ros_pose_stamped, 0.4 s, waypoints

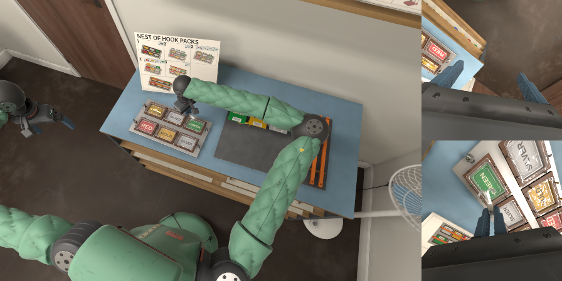R 703 34 101, 0 0 -100, -83 56 0, 10. L 445 471 291, 0 0 -100, -34 94 0, 110. Base. Camera 214 -148 1000, 37 5 -93, 17 -99 2
right_pose: {position: {x: 0.7027, y: 0.0338, z: 0.1011}, orientation: {x: 0.468, y: -0.884, z: 0.001, w: 0.003}}
right_gripper: {position: 0.0097}
left_pose: {position: {x: 0.4450, y: 0.4708, z: 0.2906}, orientation: {x: -0.171, y: 0.985, z: -0.001, w: 0.001}}
left_gripper: {position: 0.1100}
base: {forward: 0.0000, left: 0.0000, turn_left: 0.000}

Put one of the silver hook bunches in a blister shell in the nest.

right_pose: {position: {x: 0.7062, y: 0.1165, z: 0.0818}, orientation: {x: 0.621, y: -0.784, z: -0.005, w: 0.001}}
right_gripper: {position: 0.0086}
left_pose: {position: {x: 0.4450, y: 0.4706, z: 0.2906}, orientation: {x: -0.171, y: 0.985, z: -0.001, w: 0.001}}
base: {forward: 0.0000, left: 0.0000, turn_left: 0.001}
